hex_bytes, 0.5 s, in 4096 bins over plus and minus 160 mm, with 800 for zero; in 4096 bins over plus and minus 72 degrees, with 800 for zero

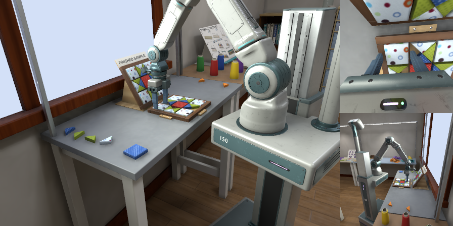R -60 422 1041, -1 100 -1, 55 1 84, 64. Base. Camera 1300, -2 41 91, 100 4 0

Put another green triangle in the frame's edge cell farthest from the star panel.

A6E3CC6AF7FD8467A7634800800800
